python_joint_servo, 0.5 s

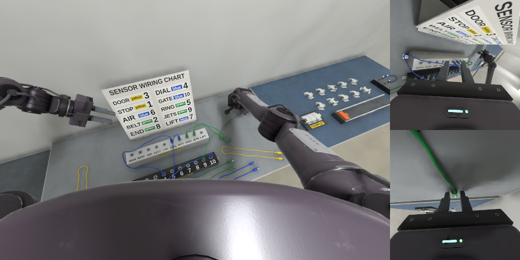R joints 60 10 -79 19 -39 -55 146, 673 -348 20, 27 -66 -70, 92 38 0, 24. L joints 66 91 -74 99 -59 37 -36, 447 367 247, 22 -66 -72, 54 -53 65, 28. Torso joints 873. Base. Head 0 60. Camera 124 4 707, 49 0 -87, 0 -100 0
right.servo_j([1.044, 0.169, -1.382, 0.330, -0.675, -0.955, 2.549])
right.gripper.move(0.024)
left.servo_j([1.144, 1.588, -1.294, 1.727, -1.022, 0.651, -0.623])
left.gripper.move(0.028)
torso.move(0.873)
base.move(0.000, 0.000, 0.000)
head.move(0.001, 1.050)

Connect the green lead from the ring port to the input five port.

right.servo_j([1.028, 0.153, -1.349, 0.295, -0.605, -0.957, 2.475])
left.servo_j([1.144, 1.583, -1.293, 1.722, -1.025, 0.651, -0.624])
head.move(-0.001, 1.050)
